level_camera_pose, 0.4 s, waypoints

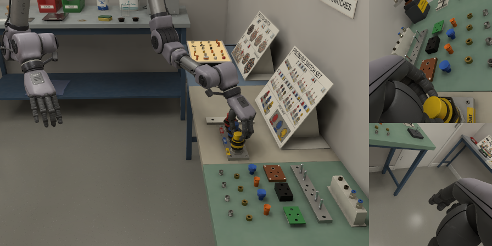R -413 568 1070, 0 100 0, 55 0 -84, 96, tips 15 -12 123, 26 105 124, 5 106 125, -16 106 122, -40 102 103. L 202 698 1174, 0 100 0, -63 0 78, 27, tips 14 -24 124, 22 -67 125, 5 -65 124, -12 -43 55, -28 -41 50. Base. Camera 781, 1 49 87, 100 -1 0
R397642517500600500555500416096t500500500i500500500m500500500r500500500l500500500 L550675543500600500437500578027t500500500i500500500m500500500r500500500l500500500 B500500500

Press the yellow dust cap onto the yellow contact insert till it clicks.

R397642517500600500555500417096 L550668544500600500437500577042t501508500i501489500m500489500r500502505l500501504
